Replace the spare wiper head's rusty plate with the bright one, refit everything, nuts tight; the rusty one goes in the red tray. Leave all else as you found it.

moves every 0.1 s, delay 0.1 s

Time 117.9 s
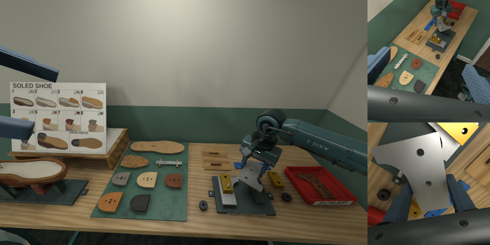C532 R563608335500600500433500574051e610554277 L456517294572555542536523410110e373548271

R505500490501554501500
R505500490500555501500
R505500490500554501500
R504501490500555500500
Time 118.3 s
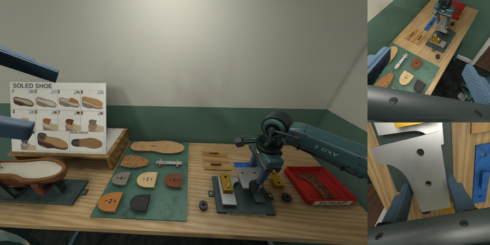C532 R565608331500600500507500600051e613556274 L456517294572555542536523410110e373548271

R504502490500555500500
R504503491500554501500
R505504491500554501500
R504505492500553500500
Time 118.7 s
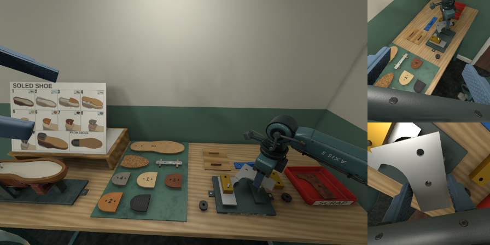C532 R567610326501600499577500564051e615558271 L456517294572555542536523410110e373548271

R503506493500550500500
R502506495500538500500
R501506497501524500500
R500504499501513500500
